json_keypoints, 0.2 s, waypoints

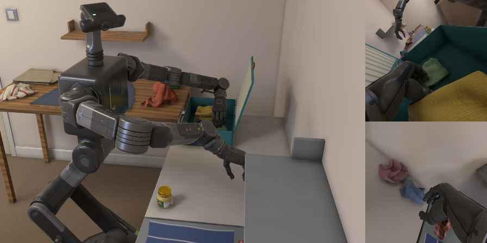R 577 -130 153, 14 2 -99, 98 16 14, 28, tips 15 25 124, 21 69 125, 4 69 125, -13 69 122, -27 71 109. L 406 502 32, 2 -25 -97, -7 97 -25, 30, tips 15 -24 125, 21 -70 125, 4 -68 125, -13 -68 122, -28 -69 109. Base. Camera 644 -1337 951, -20 88 -44, 98 22 0
{"right": {"points": [560.4, -132.5, 271.5, 553.7, -133.8, 149.3, 600.8, -126.1, 156.2], "thumb": [14.9, 25.2, 124.4], "index": [20.9, 68.5, 125.0], "middle": [4.0, 68.5, 125.2], "ring": [-12.9, 69.1, 121.5], "little": [-27.4, 71.3, 108.9]}, "left": {"points": [403.6, 532.5, 148.4, 404.1, 526.5, 26.0, 407.6, 478.5, 38.5], "thumb": [15.3, -24.2, 124.6], "index": [21.1, -69.5, 125.3], "middle": [3.8, -68.4, 125.4], "ring": [-12.6, -68.4, 121.8], "little": [-27.7, -69.5, 109.0]}, "base": [0.0, 0.0, 0.000]}

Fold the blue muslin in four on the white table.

{"right": {"points": [560.5, -132.4, 271.6, 553.7, -133.8, 149.5, 600.5, -126.0, 156.2], "thumb": [14.7, 25.1, 124.4], "index": [20.9, 68.6, 125.0], "middle": [4.3, 68.4, 125.3], "ring": [-12.8, 69.1, 121.1], "little": [-27.3, 71.3, 108.8]}, "left": {"points": [403.5, 533.4, 149.5, 404.2, 527.7, 27.3, 407.6, 481.0, 39.0], "thumb": [15.3, -24.6, 124.5], "index": [21.0, -68.7, 125.5], "middle": [4.1, -68.1, 124.9], "ring": [-12.5, -68.6, 121.8], "little": [-27.4, -70.9, 108.8]}, "base": [0.1, -0.1, 0.000]}
